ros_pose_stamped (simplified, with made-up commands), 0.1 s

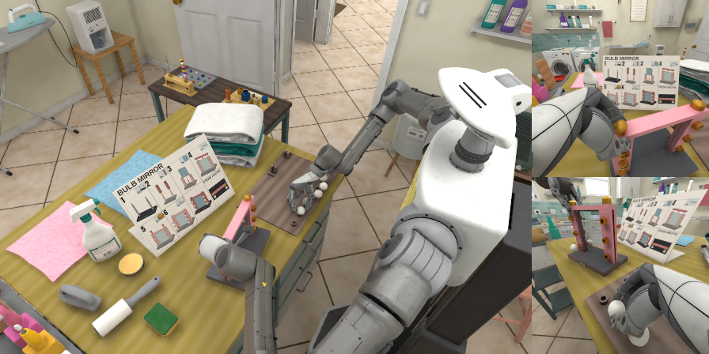R 468 -136 47, -28 49 -82, 87 50 0, 23, tips 15 30 133, 26 69 135, 6 70 135, -11 44 69. L 565 229 211, 9 -54 -84, -99 -15 -1, 24, tips 15 -29 133, 25 -69 135, 5 -69 135, -11 -47 60. Base. Camera 157 669 1120, 35 -60 -72, -87 -50 -1
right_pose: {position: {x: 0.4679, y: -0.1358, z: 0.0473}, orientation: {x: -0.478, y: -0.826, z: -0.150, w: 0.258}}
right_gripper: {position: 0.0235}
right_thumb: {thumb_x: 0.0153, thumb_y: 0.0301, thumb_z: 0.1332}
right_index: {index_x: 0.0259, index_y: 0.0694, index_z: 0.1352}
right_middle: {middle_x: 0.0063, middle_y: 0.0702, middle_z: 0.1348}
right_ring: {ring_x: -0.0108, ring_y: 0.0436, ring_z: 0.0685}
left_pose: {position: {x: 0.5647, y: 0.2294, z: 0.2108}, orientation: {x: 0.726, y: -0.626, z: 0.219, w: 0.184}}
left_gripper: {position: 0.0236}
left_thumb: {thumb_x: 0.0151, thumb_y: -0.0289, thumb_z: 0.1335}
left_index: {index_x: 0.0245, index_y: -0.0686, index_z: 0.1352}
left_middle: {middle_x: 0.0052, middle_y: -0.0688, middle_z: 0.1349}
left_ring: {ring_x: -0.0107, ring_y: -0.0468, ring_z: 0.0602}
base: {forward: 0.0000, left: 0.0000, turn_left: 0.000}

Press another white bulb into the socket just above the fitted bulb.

right_pose: {position: {x: 0.4680, y: -0.1361, z: 0.0486}, orientation: {x: -0.479, y: -0.826, z: -0.150, w: 0.258}}
right_gripper: {position: 0.0085}
right_thumb: {thumb_x: 0.0198, thumb_y: 0.0697, thumb_z: 0.1149}
right_index: {index_x: 0.0219, index_y: 0.0464, index_z: 0.1262}
right_middle: {middle_x: 0.0053, middle_y: 0.0482, middle_z: 0.1248}
right_ring: {ring_x: -0.0108, ring_y: 0.0436, ring_z: 0.0655}
left_pose: {position: {x: 0.5647, y: 0.2293, z: 0.2100}, orientation: {x: 0.726, y: -0.625, z: 0.218, w: 0.184}}
left_gripper: {position: 0.0087}
left_thumb: {thumb_x: 0.0191, thumb_y: -0.0709, thumb_z: 0.1145}
left_index: {index_x: 0.0220, index_y: -0.0459, index_z: 0.1264}
left_middle: {middle_x: 0.0053, middle_y: -0.0483, middle_z: 0.1250}
left_ring: {ring_x: -0.0106, ring_y: -0.0462, ring_z: 0.0605}
base: {forward: 0.0001, left: 0.0000, turn_left: 0.000}
